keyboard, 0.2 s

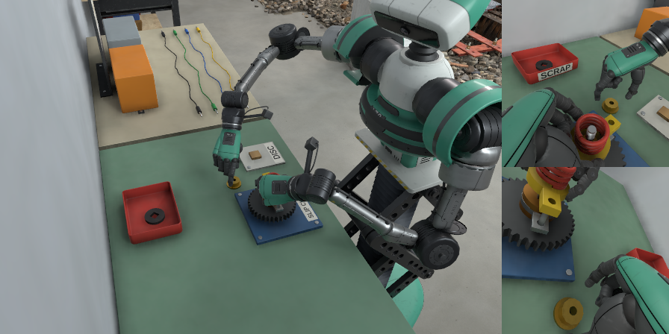R -45 823 941, 1 100 0, -19 0 -98, 45, tips 15 6 124, 15 88 125, 7 44 74, -10 40 66, -21 39 60. L 66 761 820, 5 74 67, 100 -2 -5, 30, tips 15 -16 124, 15 -76 126, 7 -45 63, -10 -43 56, -22 -41 51. Base. Camera 869, 1 65 76, 100 -1 0

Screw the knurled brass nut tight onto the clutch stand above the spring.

R> f3 x5 thumb 0 4 0 index 0 -5 0 L> r1 e1 x15
